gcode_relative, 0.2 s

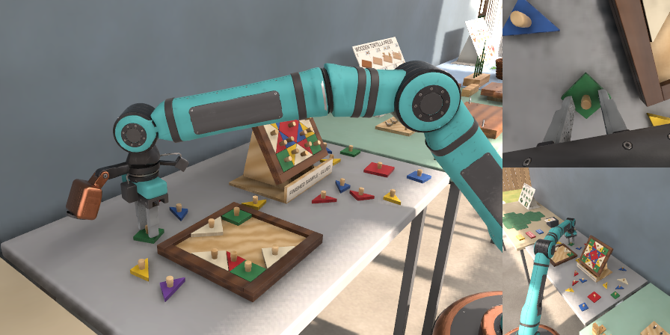R 872 459 23, 0 0 -100, -94 35 0, 34. Base. Camera 268 1105 526, 44 -81 -39, -88 -48 1

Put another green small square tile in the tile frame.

G91 G1 X0.3 Y-0.2 Z0.0 A-0.1 B0.1 C0.0 S0.0
